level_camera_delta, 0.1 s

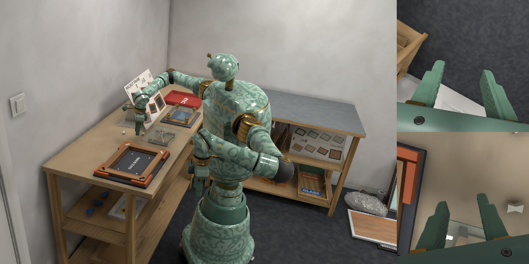R -269 912 1713, -9 100 -2, -24 0 97, 36. L 70 769 1023, -1 100 0, 12 0 -99, 46. Base. Camera 978, 4 46 89, 100 -9 0

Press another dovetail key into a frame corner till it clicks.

R521500554499518506500 L500500500500500500500 B500500500
